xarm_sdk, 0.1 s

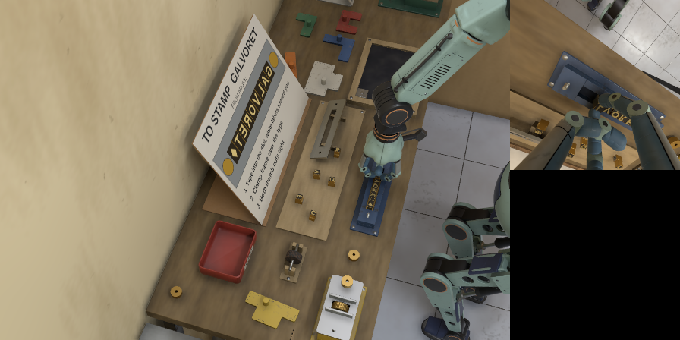R 316 196 48, -1 0 -100, -23 97 0, 22, tips 0 28 103, 13 7 146, -12 6 147. Base. Camera 90 1174 1422, 29 -50 -81, -88 -48 -2
arm.set_servo_cartesian([315.8, 195.8, 47.5, -179.9, -0.5, -166.4])
arm.set_gripper_position(130)
arm.move_thumb(0.0, 28.2, 102.6)
arm.move_index(13.3, 6.8, 146.5)
arm.move_middle(-12.1, 5.9, 146.7)
base.move(0.0, 0.0, 0.0)

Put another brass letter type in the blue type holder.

arm.set_servo_cartesian([315.1, 197.4, 43.6, -179.9, -0.5, -166.4])
arm.set_gripper_position(42)
arm.move_thumb(0.0, 28.3, 101.5)
arm.move_index(7.5, 6.1, 144.3)
arm.move_middle(-7.8, 6.1, 145.0)
